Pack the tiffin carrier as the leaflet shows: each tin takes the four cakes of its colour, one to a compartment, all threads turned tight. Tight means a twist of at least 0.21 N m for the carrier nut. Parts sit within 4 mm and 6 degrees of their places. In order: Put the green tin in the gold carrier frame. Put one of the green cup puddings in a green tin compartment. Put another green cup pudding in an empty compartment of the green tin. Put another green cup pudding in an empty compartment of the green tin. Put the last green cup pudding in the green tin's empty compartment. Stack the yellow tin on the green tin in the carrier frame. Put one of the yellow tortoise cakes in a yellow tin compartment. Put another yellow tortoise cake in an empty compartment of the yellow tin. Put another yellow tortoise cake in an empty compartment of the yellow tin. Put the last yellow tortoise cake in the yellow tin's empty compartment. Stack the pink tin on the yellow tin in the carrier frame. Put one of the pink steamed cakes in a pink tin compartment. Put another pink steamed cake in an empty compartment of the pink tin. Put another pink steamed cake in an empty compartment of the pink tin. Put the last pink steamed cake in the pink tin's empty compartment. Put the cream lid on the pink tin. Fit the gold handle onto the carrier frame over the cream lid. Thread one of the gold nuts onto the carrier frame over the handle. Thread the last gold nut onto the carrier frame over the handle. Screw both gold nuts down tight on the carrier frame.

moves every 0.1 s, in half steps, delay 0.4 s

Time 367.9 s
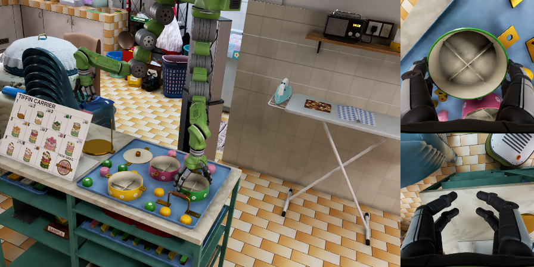C528 R359711712500600500590500457035t518474647i518525646m482525646r482474646e427667744 L518731563500600500412501453126t519576645i518426646m482426646r482576645e516654639

L499504502
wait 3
R500486500498500505500 L499490502
R501470498495498511500 L496474505
R503454499492498518500 L490442507497504501500
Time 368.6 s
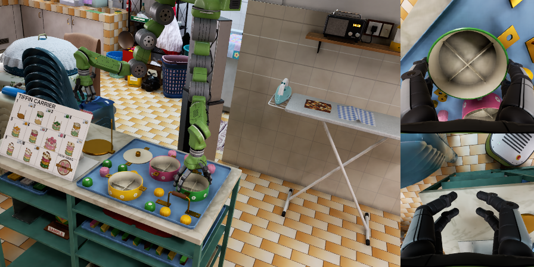C528 R359711712500600500590500457035t518474647i518525646m482525646r482474646e427667744 L518731563500600500412500453126t519575645i518426645m482426646r482575645e516654639

R502442501489498526500 L481416518499510502500
R502440501486498527500 L459406534500518500500
R500440500486498527500 L435414548500526500500
R498440499486500527500 L415430559500534500500
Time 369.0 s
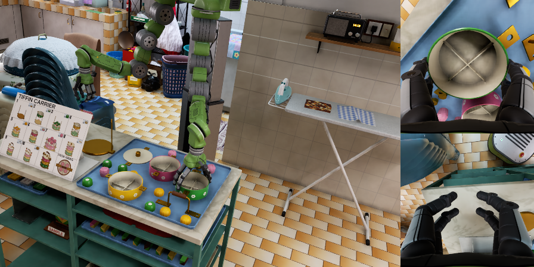C528 R359707711494600498590504457035t518474647i518525646m482525646r482474646e428667745 L517728564500600500411500454126t519575645i518426646m482426646r482575645e516654640

R499440497486500527500 L404446565502540501500
R500442496486500527500 L401454566503542499500t499485505m500521506
R502444496487502525500 L400456567503542499500
R502454496487502519500 L402456568502540501500
